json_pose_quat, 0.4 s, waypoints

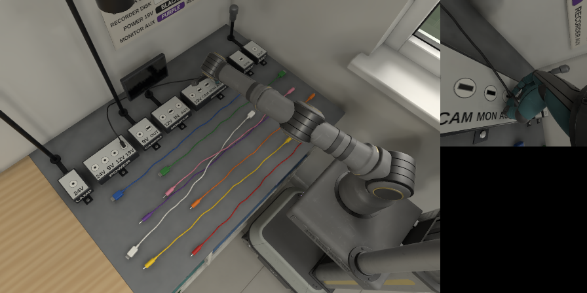R 681 2 836, -13 -20 -97, 82 -57 0, 4, tips 15 26 90, 16 48 91, 6 37 61. Base. Camera 205 499 1655, 29 -34 -90, -70 -72 5
{"arm": {"position": [0.681, 0.002, 0.836], "rotation": [0.056, 0.879, 0.462, -0.105], "gripper": 0.004, "thumb": [0.015, 0.026, 0.090], "index": [0.016, 0.048, 0.091], "middle": [0.006, 0.037, 0.061]}, "base": [0.000, 0.000, 0.000]}

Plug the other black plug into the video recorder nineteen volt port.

{"arm": {"position": [0.681, 0.003, 0.846], "gripper": 0.000, "thumb": [0.015, 0.030, 0.089], "index": [0.016, 0.044, 0.090], "middle": [0.006, 0.037, 0.057]}}
